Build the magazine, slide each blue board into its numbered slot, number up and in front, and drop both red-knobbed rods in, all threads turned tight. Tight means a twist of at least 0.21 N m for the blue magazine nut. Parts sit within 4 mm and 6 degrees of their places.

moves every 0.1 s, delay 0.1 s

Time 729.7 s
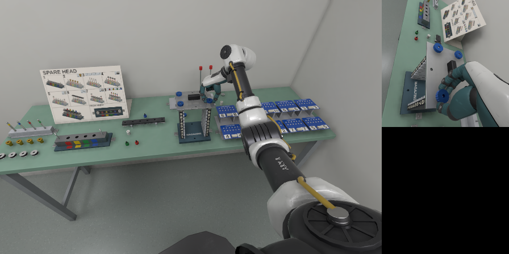C546 R524618406500600500412501548020t512528625i524563626m505563625r490543556l478542551e553596322 E472545

R500498497500552500500
R500498498500553500500
R499498498500554500500
R499498497501555500500
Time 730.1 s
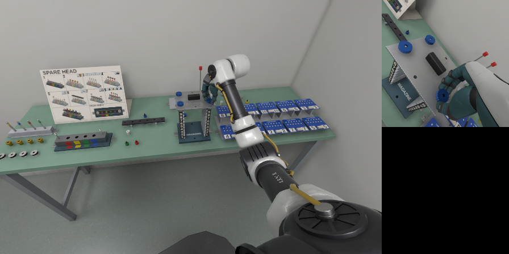C546 R524618406500600499465501594020t513528625i524564626m505563625r490543556l478542551e548607315 E472545

R499498497501554500500
R499498498500554499500
R499498498499554499500
R499498498499554499500
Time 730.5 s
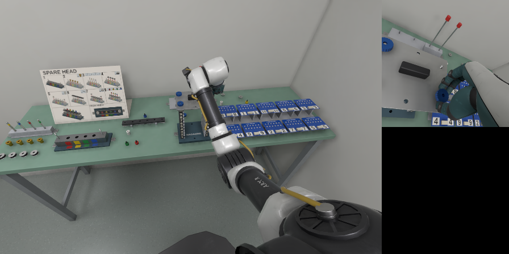C546 R524618406499600500537501593020t514528625i524564626m505562625r490543556l478542551e531608315 E472545

R499498498500554499500
R498498498500554499500
R498498498500553499500
R499498498500546499500
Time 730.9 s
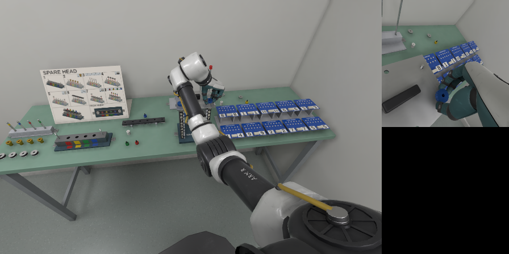C546 R524618406499600500590501544020t514528625i524564626m505562625r490543556l478542551e518596320 E472545

R499498499500536499500
R499498499500524500500t503515496
Rt503512497i499493498m501492497
Rt504514497
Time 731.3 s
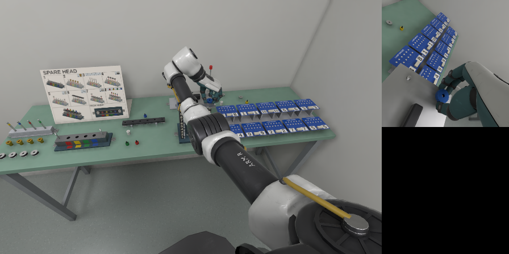C546 R524618406500600500600500510020t514528625i524563626m506562625r490543556l478542551e514584325 E472545

Rt504515496i499492498m500491496
Rt504517495
R499498499500498500500t502511497i499495498m500494497
R499498499500495500500t500502500i500499500m500499500
R499498499500490500500t500498500i500501500m501502500
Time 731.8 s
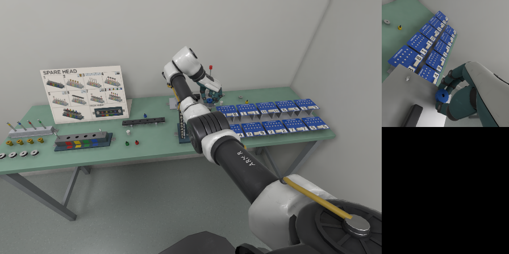C546 R524618406500600500599500511020t515527625i524564626m506562625r490543556l478542551e514585325 E472545

R499498499501481500500t500496500i500504500m500503500
R499498498501471500500t500494500i499506500m500506500r500499501l500500501
R499498498500459500500t500495499i499507499m500508499r500498503l501498503
R500498498500451500500t501498500i500504500m500507500l501497504
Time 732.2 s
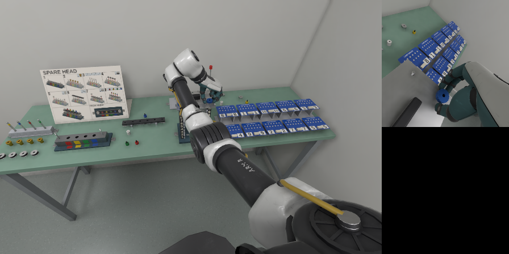C546 R524618406500600500592500540030t514523625i524568626m506567625r490543556l478542551e519597320 E472545

R501498498500447500500m500503500r500498506l500499504
R500498498500445500500t501501500m500499500r500499505l500500502
R500497499500445500500l500500502
R500498499501445500500m500499500r500500502
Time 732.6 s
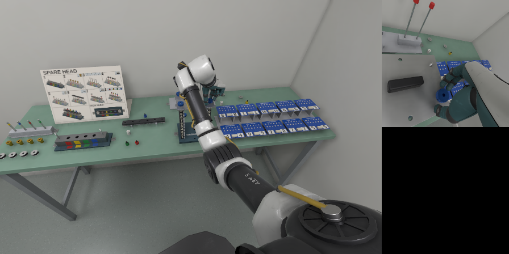C546 R524618406500600500542500591035t515522625i524571626m506571625r490540563l478540556e532608315 E472545

R499498499501445500500r500500502l500500502
R499498498500445500500t500501500r500500502l501500502
R499497498499446501500r500500502
R500497498499445501500l501500502
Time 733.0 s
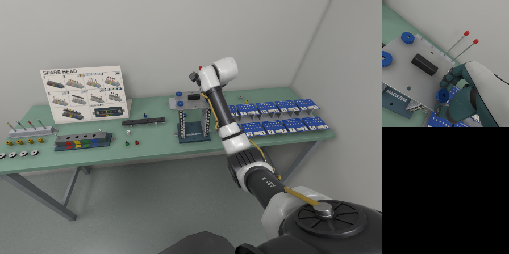C546 R524618406501600500468500595034t515522625i524571626m506571625r490540565l478539558e549607316 E472545

R500497499500446501500
R500498499500448501500
R500498499500452501500
R500497499500455501500
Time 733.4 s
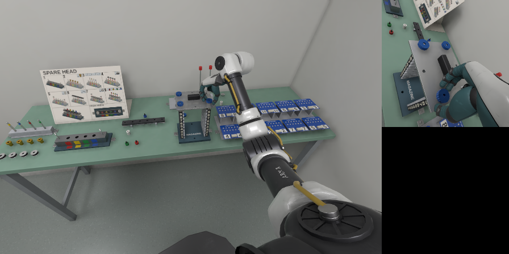C546 R524618406501600500413501550033t515523625i524571626m506571625r490540566l479540559e552595324 E472545

R499497499500461501500
R499497498500469500500
R499498497501476500500
R500498497501486500500
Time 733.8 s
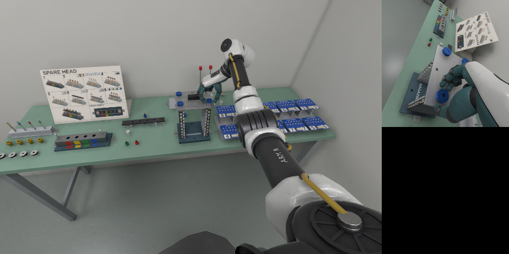C546 R524618406500600499400500502033t515523625i524571626m506571625r490540566l479540559e544579331 E472545

hold
R500498497500499499500
hold
hold
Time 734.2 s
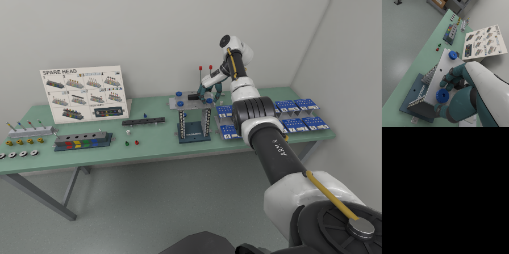C546 R524618406500600500400500493033t515523625i524571626m506571625r490540566l479540559e542576332 E472545

Rt500502499i500497499m500499500
R500498498500501500500t500506499i500493499m500495500
R500498497t500505500i500494500
R500498497500502500500i500496500m500495500
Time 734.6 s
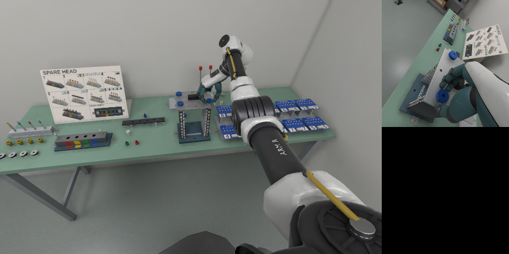C546 R524618406500600500400500494025t515527624i524566625m506567625r490540566l479540559e543576332 E472545

R499498497t500498500i500496500m500495500
Ri500499500m500495500
R499498497500503500500t500505499i499498499m500499499
R500498498500512500500t501511498i499496499m500497498r500500498l500500498
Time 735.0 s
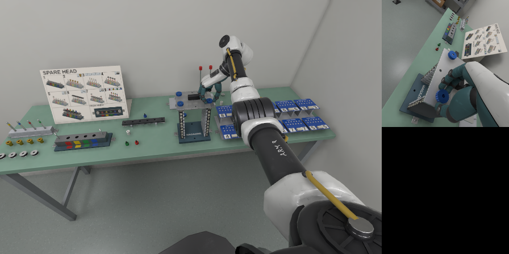C546 R524618406500600499400500496024t515525624i524564625m506564626r490540566l479540559e543578332 E472545

R501498498500522500500t501510498m500498498r500500497
R500498497501532500500t501510498m500496499l501500497
R499498497501538500500i499495499r500500497
R499498497500544500500t502510498i499494498m500495498r500500497l501501498
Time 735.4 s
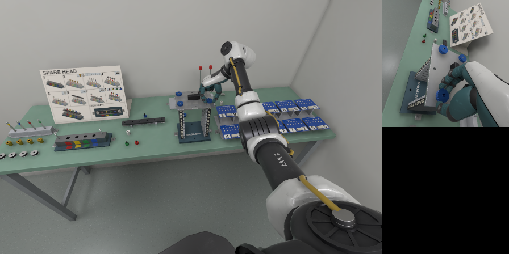C546 R524618406500600500406500535022t514528624i524564625m506565625r490540563l479540557e551593324 E472545

R499498498500549500500t503511498i499493498m499494498l500500498
R499498498500552500500t503512497m499493497r500500497l500500498
R499498498500553500500t503513497l500500498
R499498498500554500500i498493498r500501497l500500498
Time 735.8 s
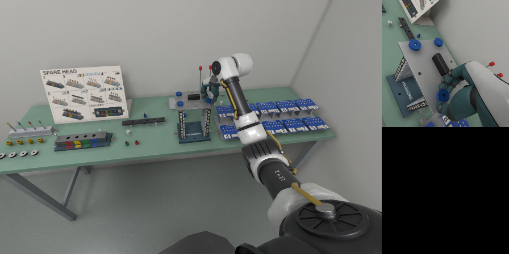C546 R524618406500600500449500586021t514529624i524564625m506565625r490540560l479540554e551606316 E472545

R499498499500554500500l500501498
R499498499500554500500
R500498498500554499500r499501498l500501498
R499498498499554499500
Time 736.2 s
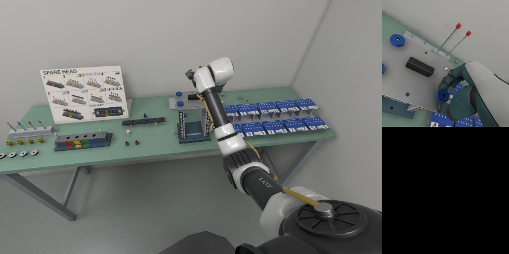C546 R524618406499600500521500598021t515529624i524565625m506564625r490541557l479541552e535609314 E472545

R499498498499554499500
R499498499499554499500i499491497r500502499l500501499
R499498498499554499500
R499498498500550499500
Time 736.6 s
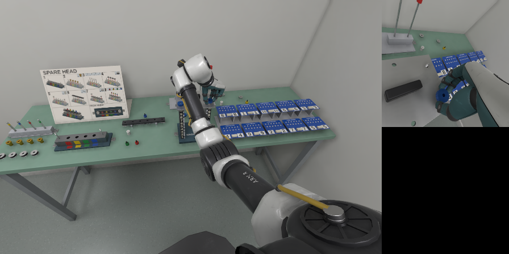C546 R524618406499600500582501558021t515529624i524564625m506564625r490543556l478542551e520600319 E472545

R500497498500540499500
R500497498500528499500i498492498m500495498
R500497498500514500500
hold
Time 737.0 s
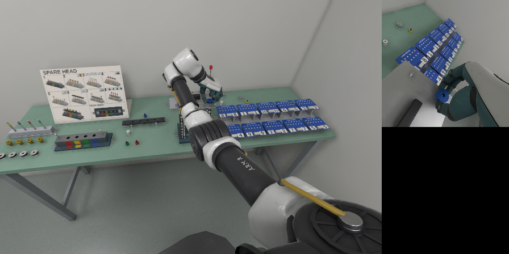C546 R524618406500600500598500520021t515528624i524564625m506564625r490543556l478542550e515588323 E472545

hold
R500498498500496500500t501511497i499493498m500496499
R500498498500491500500t500504499i500498499m500499500
R500498498500483500500t500499500i500501500m500501500
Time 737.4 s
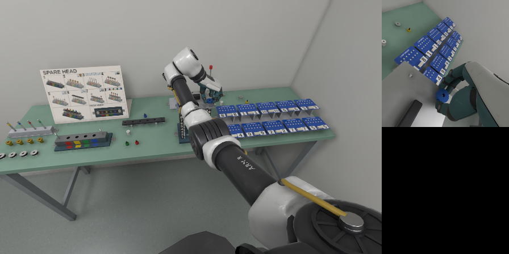C546 R524618406500600500597500524021t516528624i524565625m505564625r490543556l478542550e516590323 E472545

R499498498500474500500t500497500i500503500m500503500
R499498498500463500500t499495500i500505500m500505500
R500498498500453500500t499495500i500505500m500506500r500499502l500499501
R500498499501448500500t500497500m501504500r500498506l501498505
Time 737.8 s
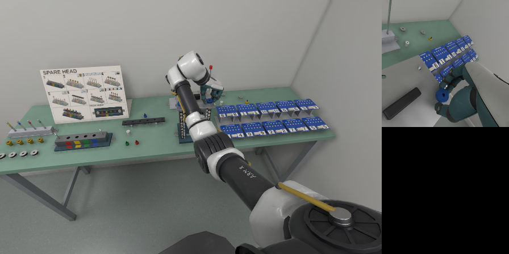C546 R524618406500600499576501566031t515524625i524570625m505569625r490543556l478542551e522602318 E472545

R500498499501447500500t500499500r500498505l501497505
R500498498500447500500r500497504l501498506
R499498498500447500500r500499505l500500503
R499498499500447500500l500500503
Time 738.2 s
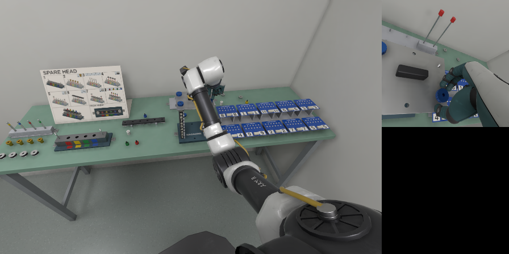C546 R524618406500600500512500599034t515522625i524571625m506571625r490540562l479539557e537609314 E472545

R499498499500448501500
R500498499500447501500r500500502l500500502
R500498498500447501500r500500501
R500498499500447501500
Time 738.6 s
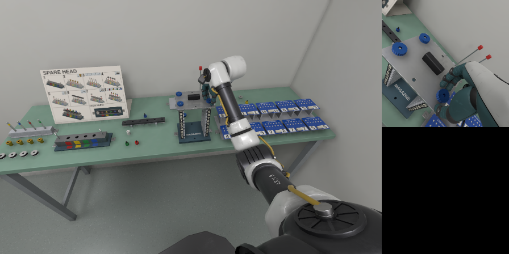C546 R524618406501600500443500582034t515522625i524571625m506571625r490540566l478539559e552605317 E472545

R500497499500449501500
R499497499500452501500
R499497499500457500500
R499498498500461500500
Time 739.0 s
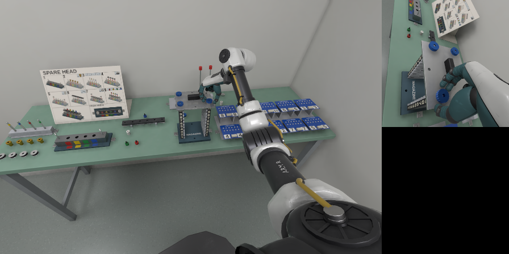C546 R524618406500600500405500530033t515522625i524571625m506571625r490540566l478539559e550592325 E472545

R499498498500468500500
R500498498500474500500
R500497497500485500500
hold
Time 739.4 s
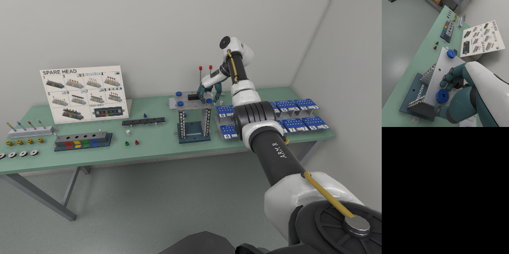C546 R524618406500600500400500494034t515522625i524571625m506571625r490540566l478539559e543577332 E472545

hold
hold
Rt500506500i500495500m500496501
hold
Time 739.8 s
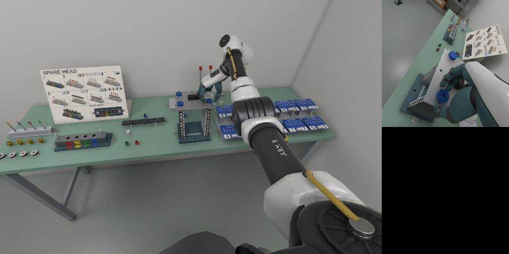C546 R524618406500600500400500494032t515523625i524570625m506570625r490540566l478539559e543576332 E472545

R499498498500501500500i500495500m500495500
Rt500505500i500495500m500494500
R499498497500502500500t500500499i500495500m500494500
R499498497501503500500t500501500i500499500m500499500
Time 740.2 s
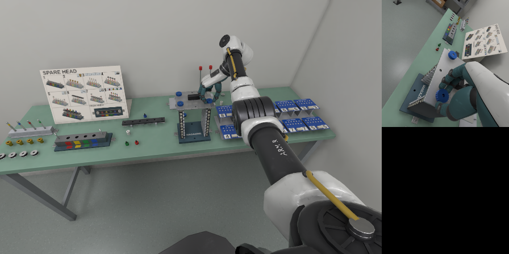C546 R524618406500600499400500495023t515527625i524565626m507565626r490540566l478539559e543577332 E472545

R500499498500511500500t500507498i499498499m500498498r500500499
R501499498500521500500t501514497i499497499m500497498r500500497l501500498
R501498497500531500500t502517495i499494498m499494497
R500498497500537500500r500500497l501501497
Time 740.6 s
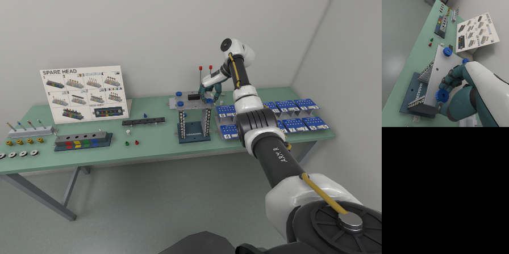C546 R524618406500600500402500521021t514529624i524565626m506565625r490540564l479539558e549589327 E472545

R499498497500542500500t502514496i499492498m499492497r500500497
R499498498500548500500m500492497l501500498
R498498498500552500500r500500497l500500498
R498498498500554500500
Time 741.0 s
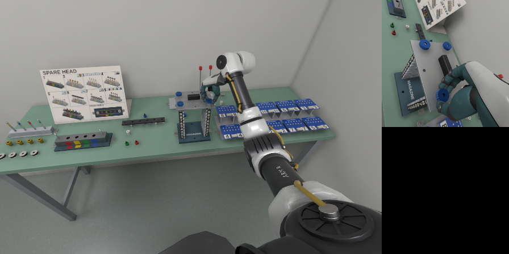C546 R524618406500600500433500574020t514529624i524565626m506565625r490540561l479540555e553603318 E472545

R499498498500554500500t503514496r500501497l500500498
R499498498500554500500
R499498499500554499500r500501498l500501498
R499498499499554499500
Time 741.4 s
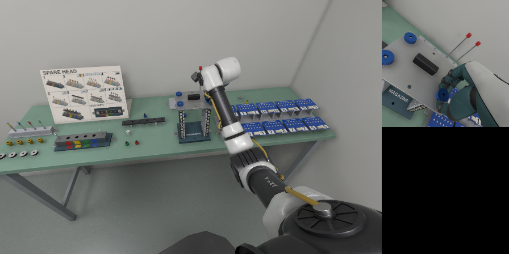C546 R524618406499600500501500600020t514529624i524565626m506565625r490541558l479540553e540610314 E472545

R499498499499554499500
R499498499499554499500r499501499l500501498
R499498499500553499500
R499498498500553499500
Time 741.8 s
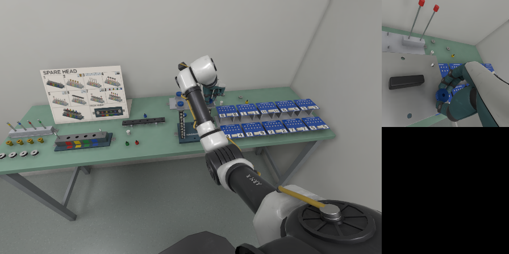C546 R524618406499600500567500574020t515529624i524564626m506564625r490542557l478542551e524604317 E472545

R500498498499551499500t503514496r500501499
R500497498499542499500
R500497498500530499500
R500497498500516500500
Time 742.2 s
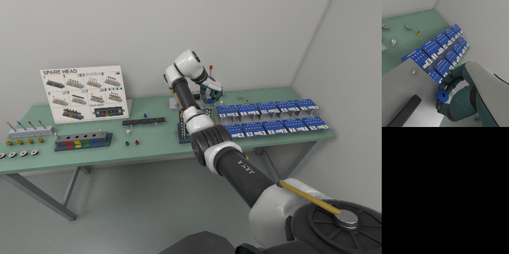C546 R524618406500600500597500525020t515529624i524564626m506564625r490542556l478542551e516590323 E472545

hold
hold
R500498498500496500500t502513497i498493498m500495498r500501500
R500498498500491500500t501505499i499497499m500498499
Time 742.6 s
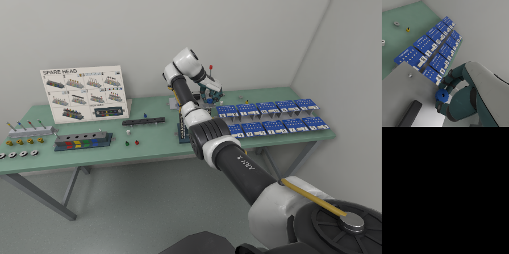C546 R524618406500600500598500521021t516528624i524564626m506564625r490542556l478542551e515589323 E472545

R500498498500483500500t500499500i500501500m500501500r500499500
R499498498500474500500t499497500i501503500m500503500r500499500
R499498498500463500500t499496500i500505500m500505500
R500498499500454500500t499495500i500506500m500506500r500499503l500499503
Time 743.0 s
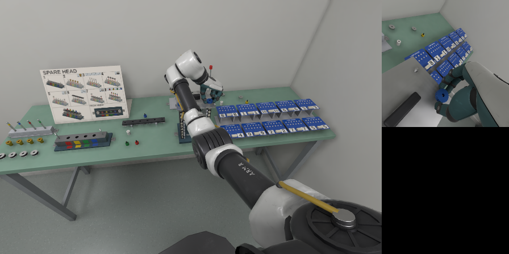C546 R524618406500600500585500553027t515525624i524567626m506567625r490542556l478542551e519598319 E472545

R500498499501449500500t500497500i500504500r500499504
R500498499501447500500t500499500r500497505l501498506
R499498498500447500500r500499506l500499503
R499498498500447500500l500500503
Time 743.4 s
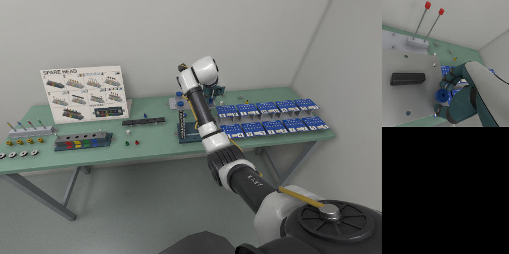C546 R524618406500600500530500595033t515523624i524571626m506571625r490539562l478540556e533609314 E472545

R499498498500448500500i499499500r500501503l500500502
R500498499500447501500r500500502
R500498499500448501500r500500502
R500498499500448501500l500500501
